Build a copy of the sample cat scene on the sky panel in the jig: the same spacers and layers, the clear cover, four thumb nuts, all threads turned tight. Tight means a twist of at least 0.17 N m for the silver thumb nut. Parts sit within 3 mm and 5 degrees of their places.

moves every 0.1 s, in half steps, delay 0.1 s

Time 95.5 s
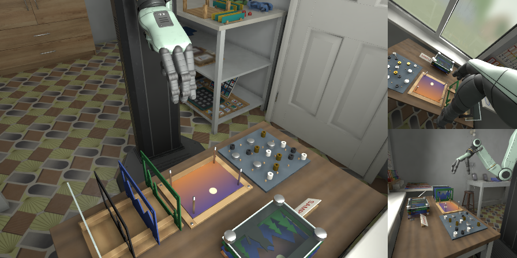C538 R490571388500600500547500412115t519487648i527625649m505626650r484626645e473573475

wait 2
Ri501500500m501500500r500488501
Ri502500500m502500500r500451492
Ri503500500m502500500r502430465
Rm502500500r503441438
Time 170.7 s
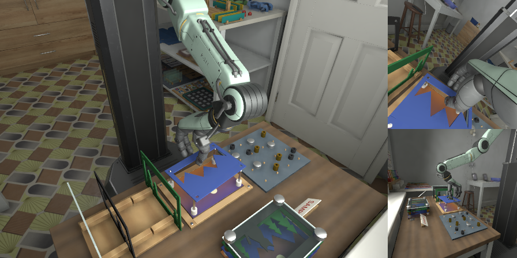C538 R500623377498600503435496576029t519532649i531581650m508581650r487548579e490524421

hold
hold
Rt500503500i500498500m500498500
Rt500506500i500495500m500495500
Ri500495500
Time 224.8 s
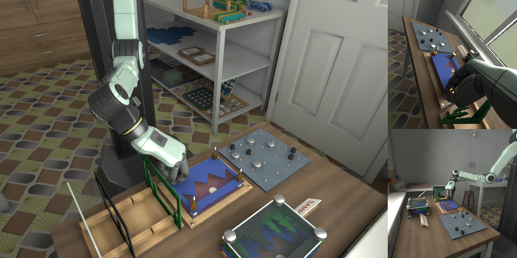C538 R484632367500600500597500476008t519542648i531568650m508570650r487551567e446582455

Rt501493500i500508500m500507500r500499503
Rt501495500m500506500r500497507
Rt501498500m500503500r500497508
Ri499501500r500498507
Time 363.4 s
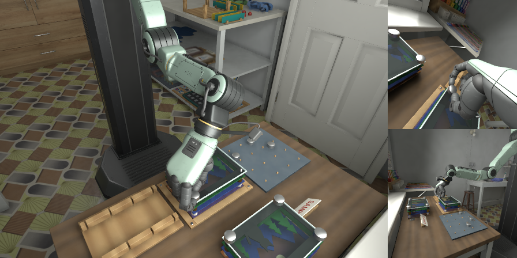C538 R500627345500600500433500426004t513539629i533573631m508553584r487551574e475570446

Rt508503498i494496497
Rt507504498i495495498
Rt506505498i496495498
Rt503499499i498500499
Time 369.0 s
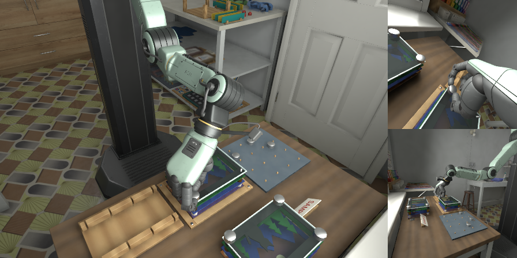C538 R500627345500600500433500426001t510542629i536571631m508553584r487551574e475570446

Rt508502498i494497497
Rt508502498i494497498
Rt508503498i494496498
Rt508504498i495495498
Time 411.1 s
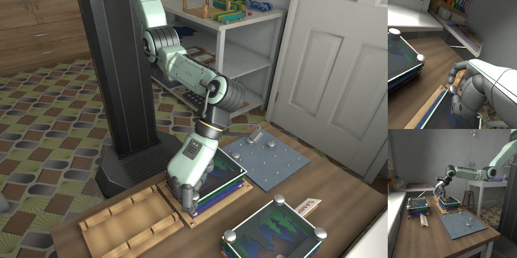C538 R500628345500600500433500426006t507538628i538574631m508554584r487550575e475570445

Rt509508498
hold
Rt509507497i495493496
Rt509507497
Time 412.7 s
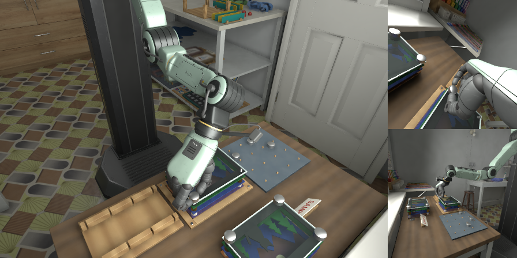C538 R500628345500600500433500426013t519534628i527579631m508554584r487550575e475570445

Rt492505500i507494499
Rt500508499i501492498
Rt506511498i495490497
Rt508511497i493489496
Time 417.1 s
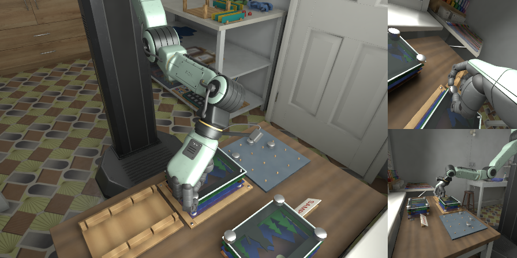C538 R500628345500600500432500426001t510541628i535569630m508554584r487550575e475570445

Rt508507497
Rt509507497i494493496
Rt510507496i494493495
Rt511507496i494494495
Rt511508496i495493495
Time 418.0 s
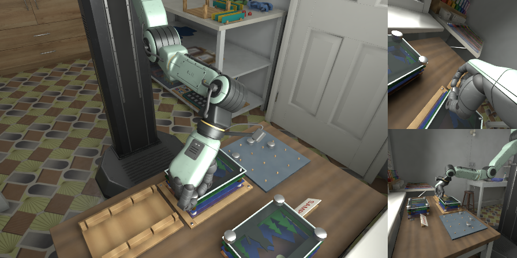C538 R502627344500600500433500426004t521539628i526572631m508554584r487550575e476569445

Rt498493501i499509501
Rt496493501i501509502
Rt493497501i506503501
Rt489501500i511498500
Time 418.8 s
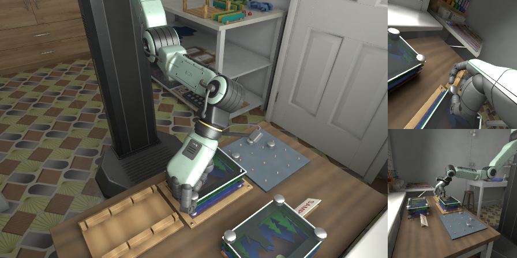C538 R500628345500600500432500426008t508537628i538574631m508554584r487550575e475569445

Rt508511497i493489496
Rt509508498i495492497
Ri496493496
Rt509507497i495493496
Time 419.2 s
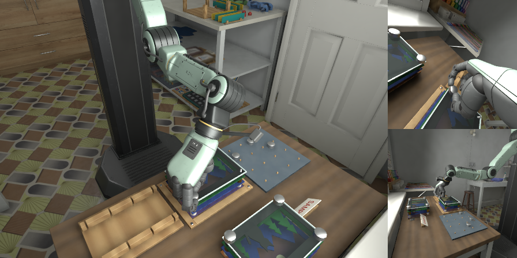C538 R500628345500600500432500426001t510541629i535569631m508554584r487550575e475569445

Rt510507496i494494495
Rt511507496i494494495
Rt511507496i494493495
Rt509508496i495492495
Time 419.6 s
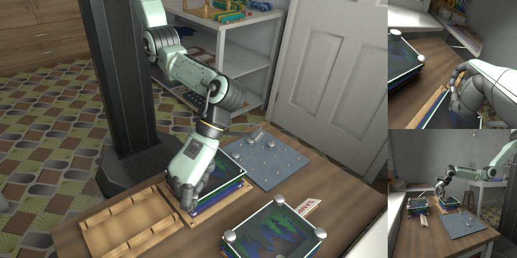C538 R501628345500600500433500426004t515540628i532572631m508554584r487550575e476569445

Rt507508496i496492495
Rt505508497
Rt502497500i498503500
Rt500495501i498507501
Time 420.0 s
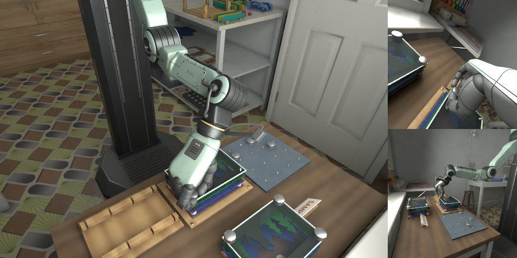C538 R502627344500600500433500426004t522540628i526572630m508554584r487550575e476569445

Rt498493501i499508502
Rt495497500i503505500
Rt490500500i509500500
Rt487502500i512496500
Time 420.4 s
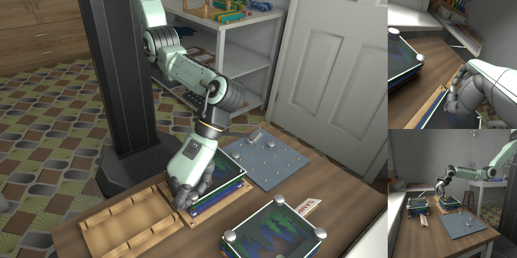C538 R500628345500600500432500426013t522534628i525579631m508554584r487550575e475569445

Rt488504500i510494500
Rt495506499i504493499
Rt503509499i498491498
Rt507511498i494489497
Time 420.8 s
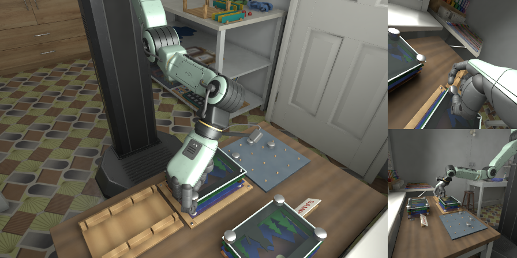C538 R500628345500600500432500426006t507538628i538573630m508554584r487550575e475569445

Rt509509498i494492497
hold
Rt509507497
Rt510507496i495493495
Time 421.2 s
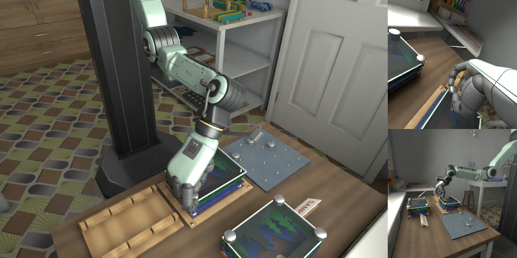C538 R501628345500600500432500426001t510541629i535570631m508554584r487550575e476569445

Rt511507496i494494495
Rt511507496
Rt510507496i495493495
Ri496492495
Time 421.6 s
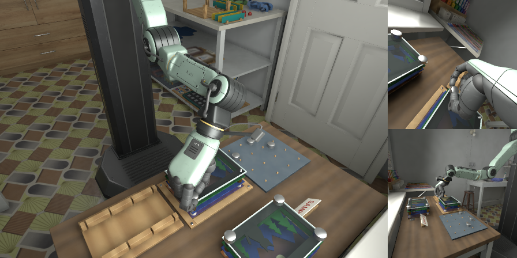C538 R501628344500600500433500426003t517540628i530572631m508554584r487550575e476569445

Rt506507497i496492495
Rt501497501i496503500
Rt501496500i498505500
Rt499494501i499509502
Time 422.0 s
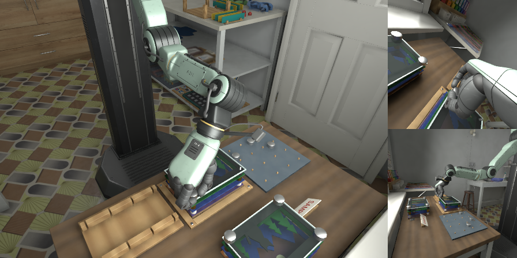C538 R501627344500600499433500426003t524540627i525571629m508554584r487550575e476569445

Rt497496500i502505501
Rt493499500i507501500
Rt487501500i511497500
Rt487504501i512495500
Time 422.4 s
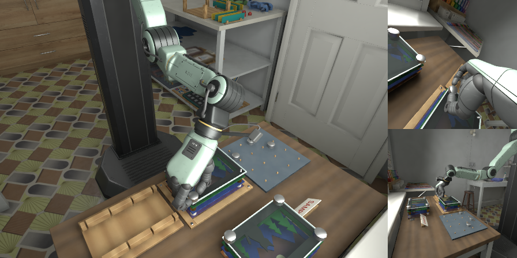C538 R500628345500600500432500426013t520534628i527579631m508554584r487550575e475570445

Rt492505501i507494500
Rt500508499i500492498
Rt506511498i495490497
Rt508511497i494489496
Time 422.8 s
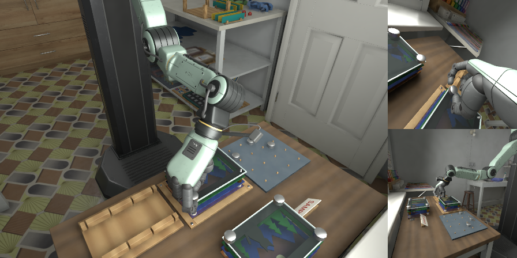C538 R500628345500600500432500426004t508539629i538572630m508554584r487550575e475569445

Rt508508498i495493497
Rt509507497
Rt509507496i494494496
Rt510507496i494494496
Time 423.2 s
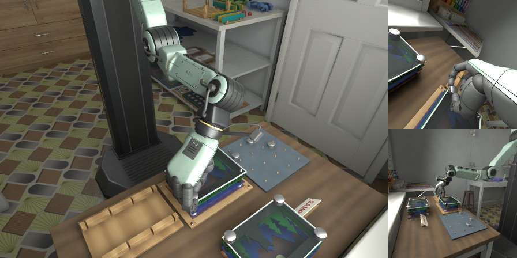C538 R501628345500600500432500426001t510541629i535569631m508554584r487550575e475570445

Rt511507496i494494496
Rt510508496i495493495
Rt508508496i495493495
Rt506508496i496493495
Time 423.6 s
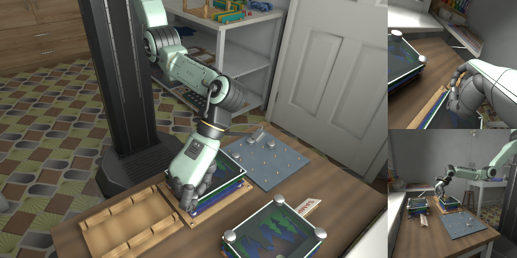C538 R502628344500600500433500426004t520540628i529572631m508554584r487550575e476569445

Ri497493496
Rt502505497i499495497
Rt498498500i499503501
Rt498493501i499509502
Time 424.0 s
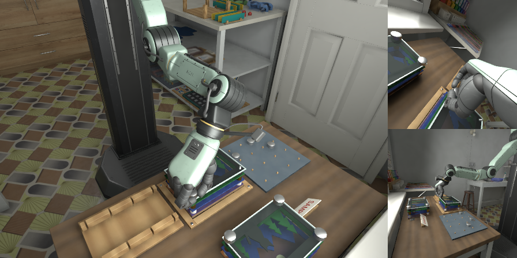C538 R501627344500600499433500426002t525541627i525570628m508554584r487550575e476569444

Rt498493501
hold
hold
hold
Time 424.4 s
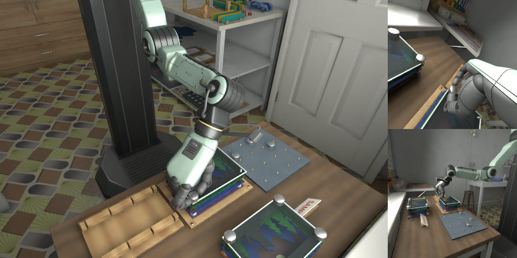C538 R500628345500600500432500426013t523534628i524579630m508554584r487550575e475569445

hold
Rt500499500i500501500m500499502r500499501
Rt500498501i499501500m500499505r500498504
Rm500499505r500498505
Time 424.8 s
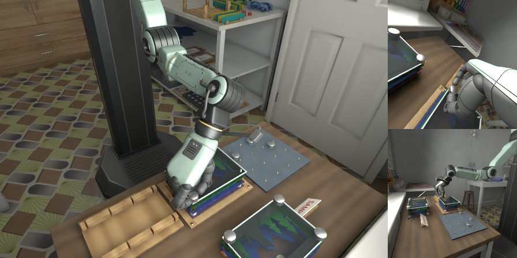C538 R500628345500600500432500426014t522533628i524580630m508553585r487550576e475569445

Rt500500501
Rr500500501
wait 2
Rt500503500i500497500
Rt500505500i501495500
hold
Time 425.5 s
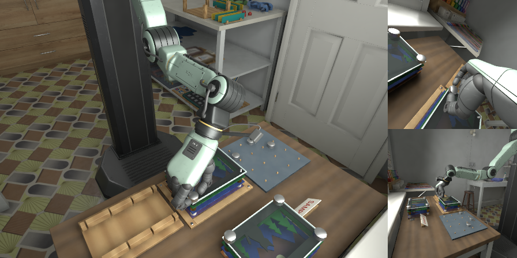C538 R500628345500600500432500426013t522534629i523580630m508552590r487548580e475569445

Ri500499500
R499500502t500500499i500498499
Rt501503497i501495497m500500497r500500497
Rt501506496i502491496m500499496r500500496
hold
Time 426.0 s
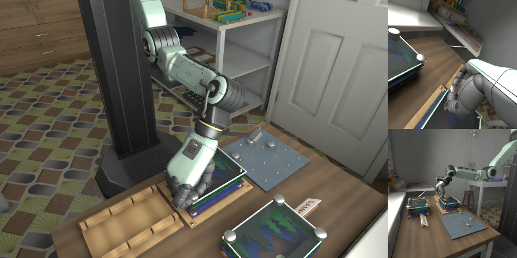C538 R500628345500600500432500426008t523537628i524576630m508552588r487548578e475570445

R500498500t500507497i501492497m500500496r500500496
Rt500507498m500500496
Ri501492497m500500496r500500497
Rm500500496r500501497
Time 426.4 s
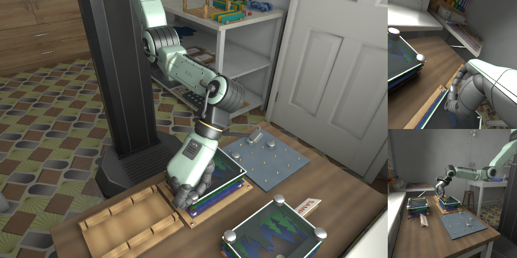C538 R500628345500600500432500426007t523537628i524575630m508552583r487548573e475570445

hold
Rm500500496r500501497
hold
Rm500501498r500501497
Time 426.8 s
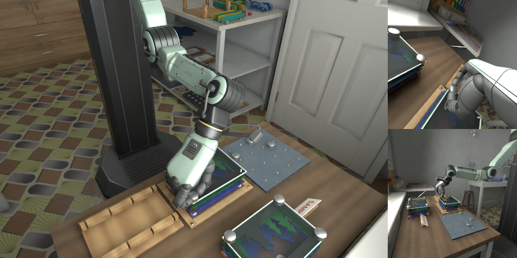C538 R500628345500600500432500426007t523537628i524575630m508552578r487549570e475570445

hold
Rm500502499r500502499
hold
hold
hold
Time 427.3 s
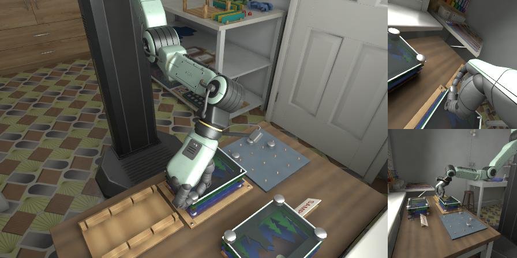C538 R500628345500600500432500426008t523537628i524575630m508554576r487551568e475570445

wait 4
R499498502
hold
hold
Ri501494497m500500501r500500501
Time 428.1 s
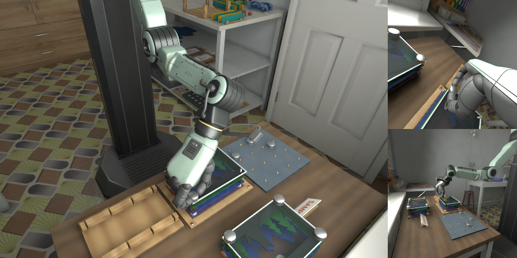C538 R500628345500600500432500426008t523537628i524575630m508554576r487552568e475570445

Rt500499500i500503500m500500502r500499502
Rt499497500i501505500m500500503r500499503
Rt495498500i505503500m500500503r500499503
Rt490500500i510499500m500500503
Rt487503500i512495500m500500503r500500502
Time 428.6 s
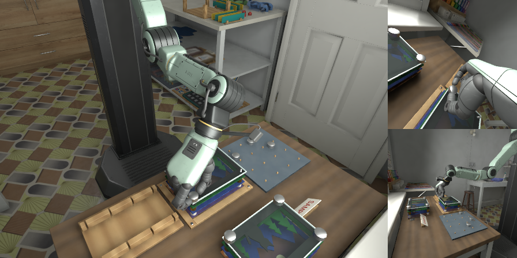C538 R500628345500600500432500426012t521535628i526579630m508554579r487551571e475570445

Rt489504500i509494500r500500502
Rt496506499i503494499m500500502
Rt504509498i497491497
Rt508512497i494489496r500500501
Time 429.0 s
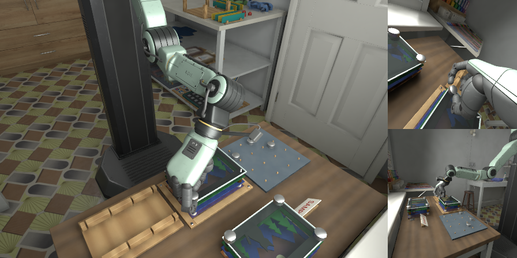C538 R500628345500600500432500426005t508539628i538573630m508554582r487550573e475570445

Rt509508498m500500501
Ri495493497r500500501
Rt509507497i494494496
Rt510507497i493494496
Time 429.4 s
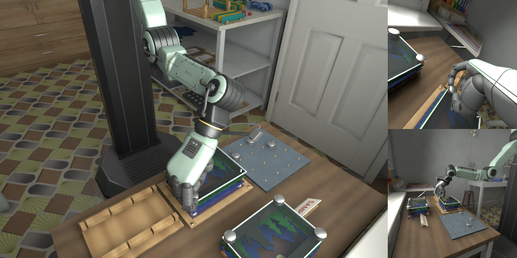C538 R500628345500600500432500426001t510542629i536570630m508554583r487550574e475570445

Rt512507496i493494495
Rt512507496i494493495
Rt511507496i495492495m500500501
Rt508507497i496491495r500500501
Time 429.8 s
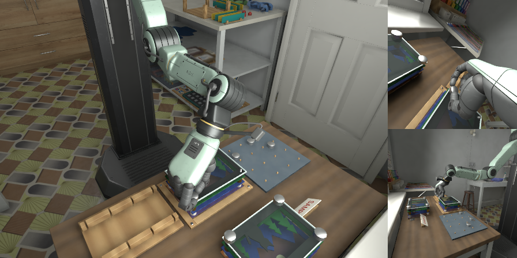C538 R502627345500600500433500426004t518541627i529574631m508554584r487550574e476569445

Rt507507497
Rt503497501i498502500
Rt502496501i498505500
Rt500495501i498507500
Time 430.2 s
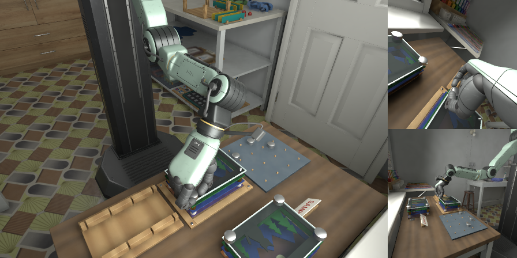C538 R501627344500600500433500426005t524539627i525573630m508554584r487550575e476569445

Rt496497500i501504500
Rt491499500i508500500
Rt486502500i513496500
Rt486504500i513494500
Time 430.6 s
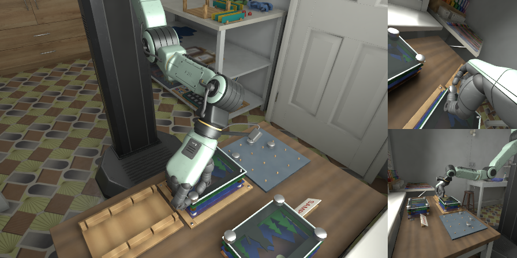C538 R500628345500600500432500426013t521535628i526580630m508554584r487550575e475570445

Rt492506500i506494499
Rt501508499i499492498
Rt507511497i494490496
Rt508511497i494490496
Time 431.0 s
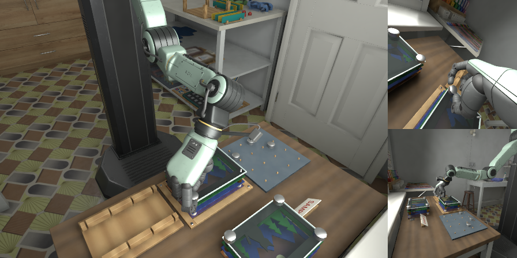C538 R500628345500600500432500426003t508541628i537572630m508554584r487550575e475570445

Rt508508498i495493497
Rt509507497
Rt510506497i495493496
Rt511506496i494493495
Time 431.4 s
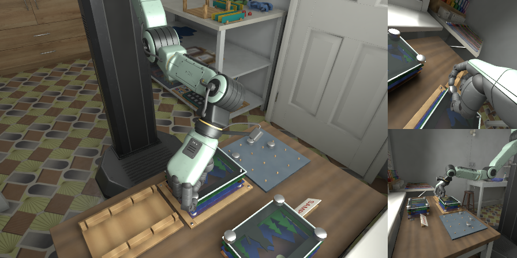C538 R500628345500600500432500426001t510542629i535571630m508554584r487550575e475570445

Rt512507496i493493495
Rt512508496i494493495
Rt510508497i495492495
hold
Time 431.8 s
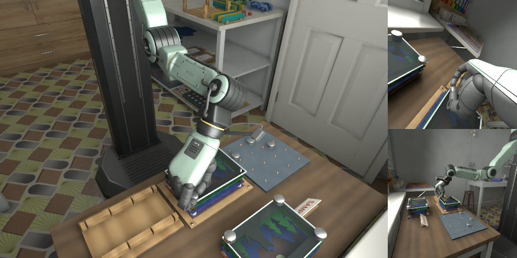C538 R501627344500600500433500426005t520540628i528574631m508554584r487550575e476569445

Rt505508497
Rt502497500i498504500
Rt502495500i498507500
Rt499495501i499507501
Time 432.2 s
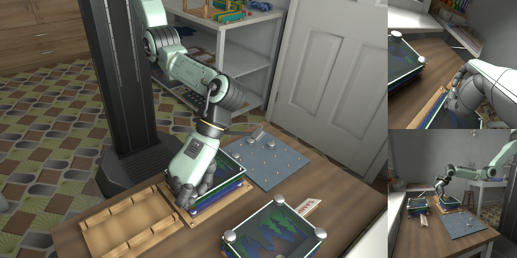C538 R501627344500600500433500426006t525539628i525575629m508554584r487550575e476569445

Rt493497500i505503500
Rt487501500i511498500
Rt485504500i513495500
Rt489505500i509494500
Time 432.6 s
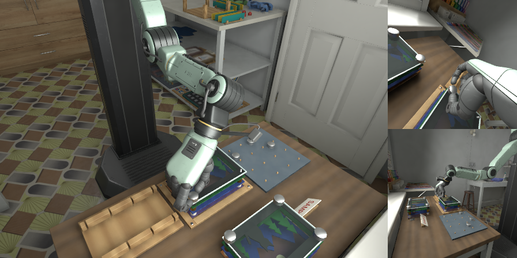C538 R500628345500600500432500426012t515535628i532579630m508554584r487550575e475570445

Rt497507499i502492499
Rt505510498i496490497
Rt508511497i493489496
Rt509508498
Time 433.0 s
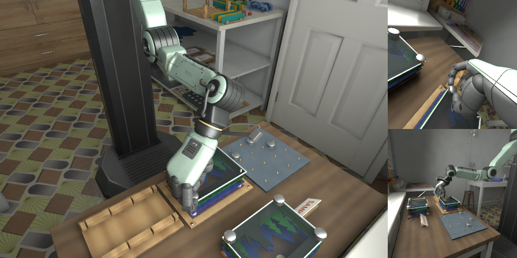C538 R500628345500600500432500426001t509542628i536570629m508554584r487550575e475570445

Ri495493497
Rt510507497i495493496
Rt510507496i494493495
Rt512507496i494493495
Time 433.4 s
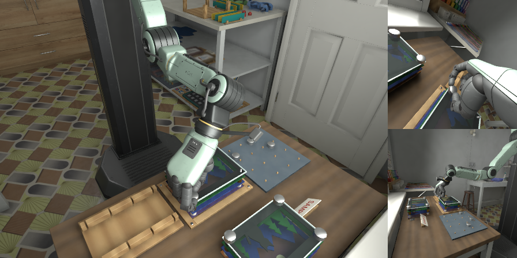C538 R500627345500600500433500426002t510542629i534572631m508554584r487550575e475570445

Rt513507496i494493495
Rt512508496i495492495
Rt510508497i496491495
hold
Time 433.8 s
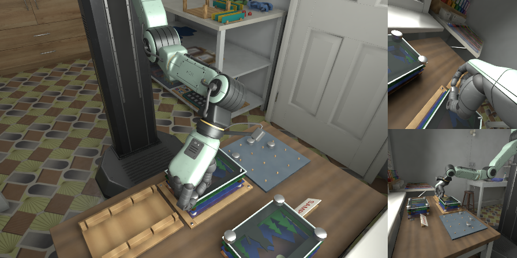C538 R501627344500600500433500426005t521540628i527574631m508554584r487550575e476569445

Rt502497501i498502500
Rt501496500i498506500
Rt500495500i498507500
Rt495497500i502504500
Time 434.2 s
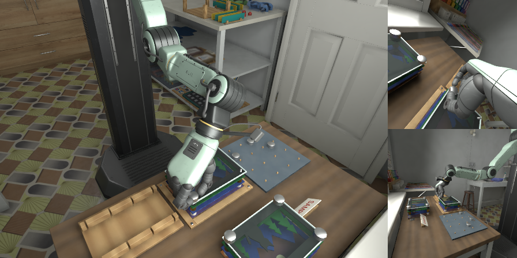C538 R500628345500600500432500426010t525536628i524578630m508554584r487550575e476569445

Rt490500500i509500500
Rt485502500i513496500
Rt487504500i512494500
Rt494506500i505493499
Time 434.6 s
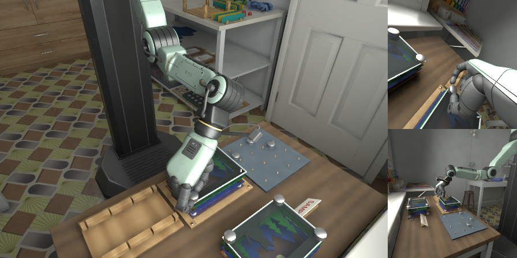C538 R500628345500600500432500426010t512536628i535578630m508554584r487550575e475570445

Rt502509499i498491498
Rt508512497i494489496
Rt509509498i494491497
Ri495493497
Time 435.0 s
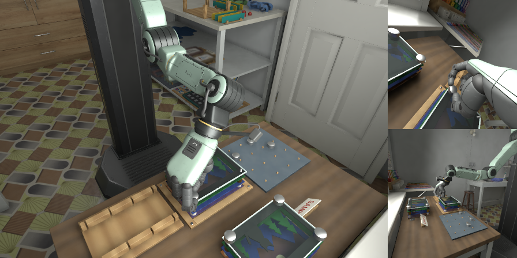C538 R500628345500600500432500426001t510542628i536570630m508554584r487550575e475570445

Rt509507497i495493496
Rt510507496i495493495
Rt511507496i494493495
Rt512507495i494493495
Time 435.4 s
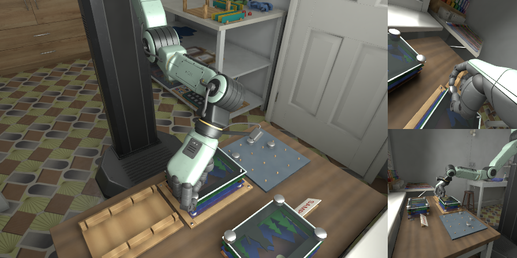C538 R501628345500600500433500426003t512541629i533572631m508554584r487550575e475570445

Rt511508496i494492495
Rt509508497i495491495
Rt507508497i497491495
Rt503497501i497502500
